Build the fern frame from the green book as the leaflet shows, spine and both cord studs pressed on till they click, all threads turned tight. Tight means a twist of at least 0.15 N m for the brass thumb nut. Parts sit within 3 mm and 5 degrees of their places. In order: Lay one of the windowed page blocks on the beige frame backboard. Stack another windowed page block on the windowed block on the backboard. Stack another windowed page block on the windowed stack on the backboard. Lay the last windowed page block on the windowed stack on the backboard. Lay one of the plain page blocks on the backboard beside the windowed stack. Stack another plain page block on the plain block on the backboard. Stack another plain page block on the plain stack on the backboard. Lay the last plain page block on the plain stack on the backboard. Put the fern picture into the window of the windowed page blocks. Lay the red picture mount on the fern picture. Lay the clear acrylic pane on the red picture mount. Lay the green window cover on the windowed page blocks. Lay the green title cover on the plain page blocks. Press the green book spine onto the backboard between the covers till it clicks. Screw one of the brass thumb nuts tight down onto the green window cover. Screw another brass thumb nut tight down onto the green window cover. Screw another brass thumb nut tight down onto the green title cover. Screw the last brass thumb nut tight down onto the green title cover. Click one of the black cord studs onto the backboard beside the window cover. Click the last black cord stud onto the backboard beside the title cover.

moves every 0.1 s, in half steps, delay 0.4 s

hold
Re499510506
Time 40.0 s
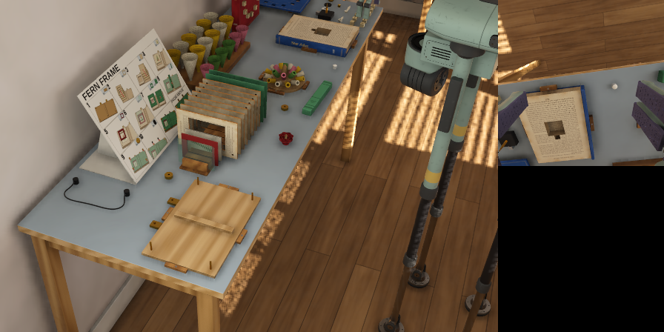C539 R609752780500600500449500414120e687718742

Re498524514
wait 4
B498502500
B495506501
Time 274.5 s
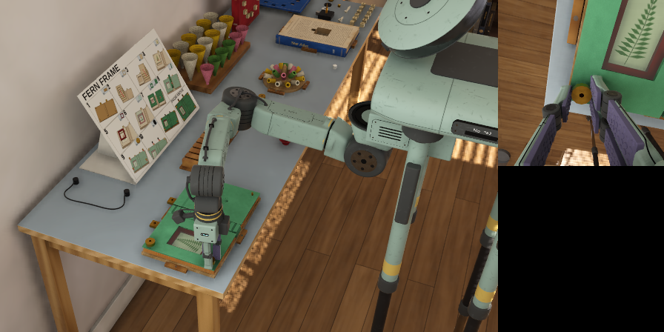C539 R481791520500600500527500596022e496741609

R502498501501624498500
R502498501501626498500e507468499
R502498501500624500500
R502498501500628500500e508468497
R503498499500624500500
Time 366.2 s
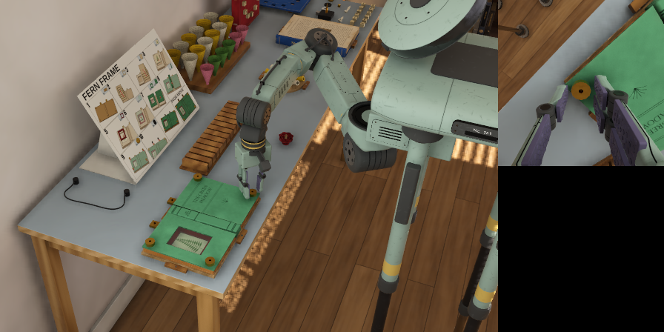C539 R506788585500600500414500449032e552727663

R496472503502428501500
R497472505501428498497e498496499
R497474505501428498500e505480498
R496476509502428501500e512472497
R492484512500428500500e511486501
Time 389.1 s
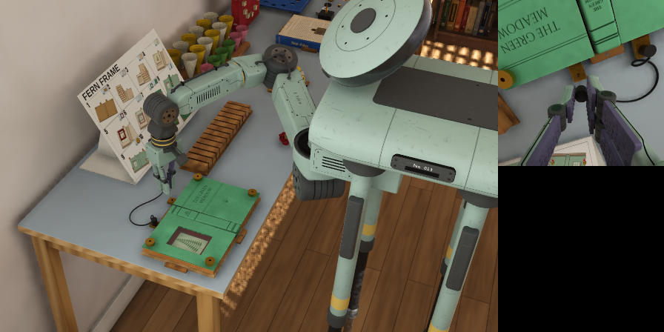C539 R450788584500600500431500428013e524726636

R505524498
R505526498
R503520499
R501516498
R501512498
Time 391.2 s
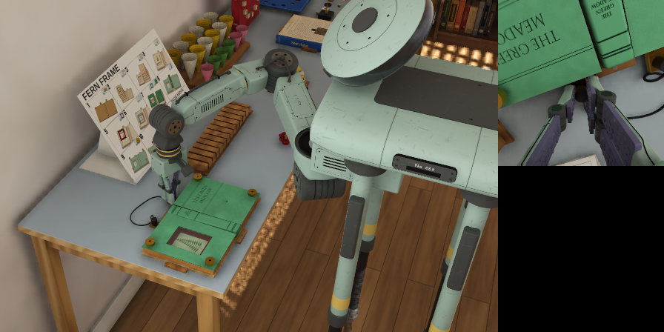C539 R451795583499600500431499428013e523729637

R499502502e499496497
R499500502499500497500e499492497
R500500500501500498510
R500500500500500500500
hold
hold
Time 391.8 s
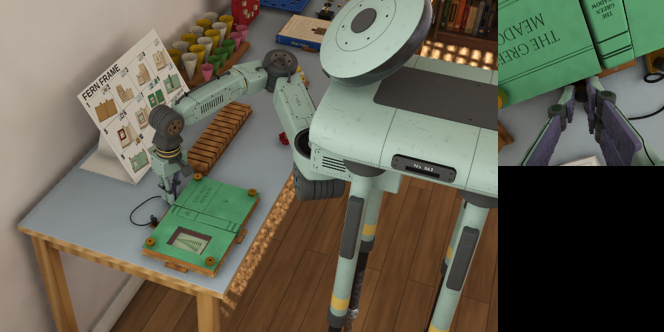C539 R451795583500600500431500428013e523729637

R498496499
R497480501
R498458504
R507438512502500501500
R516426526501500503540
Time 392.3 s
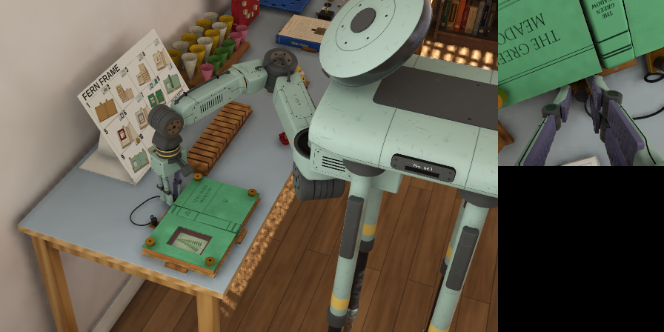C539 R451795583500600500431500428024e523729637

R534440550500500500540e564480506
R550462571500500500540e586490510
R559476580500500500540
R564478580
R563480581499500497500
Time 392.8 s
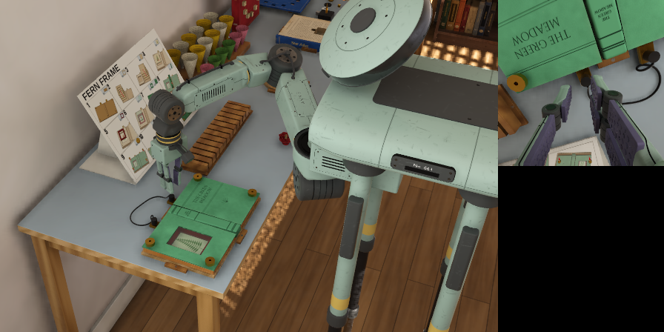C539 R453781587499600500431499428026e531723637

R561480581e583510498
R558480577e577506493
R556480572e569506491
R542484556
R528490538501500498500
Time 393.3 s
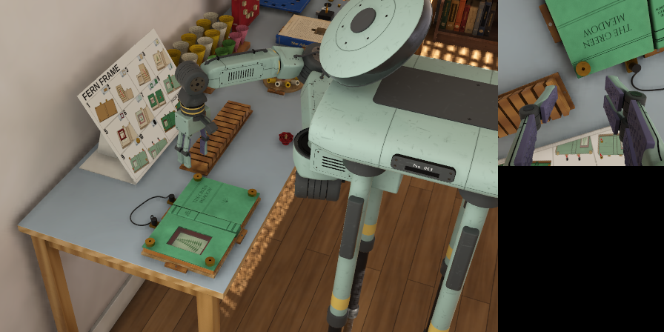C539 R469775607499600500431499428068e556726639

R515496520
hold
hold
hold
hold
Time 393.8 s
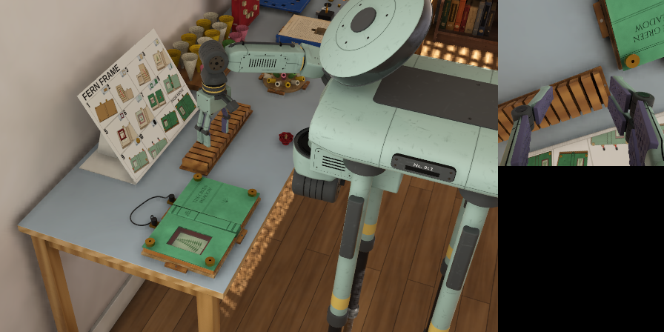C539 R480771622500600500431499428069e568728637

hold
hold
hold
hold
hold
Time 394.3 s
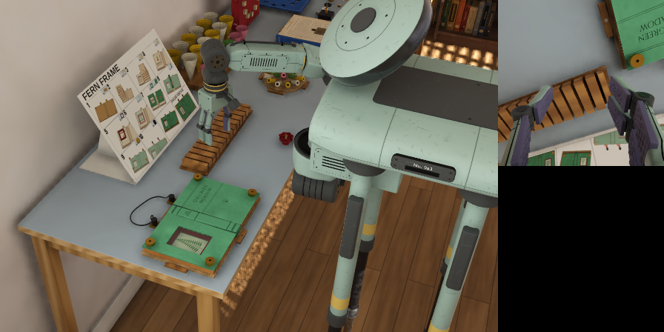C539 R481771622500600500431500428069e568728637

hold
hold
hold
hold
hold
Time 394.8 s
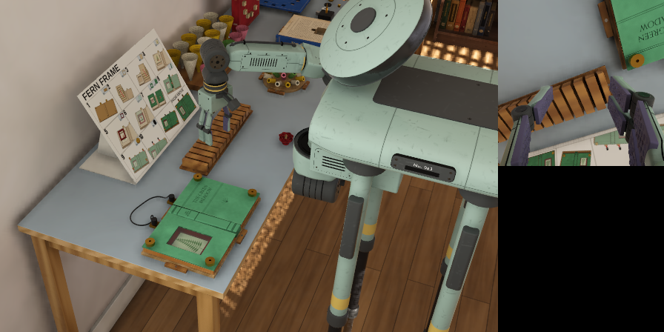C539 R480771622500600500431500428069e568728637

done
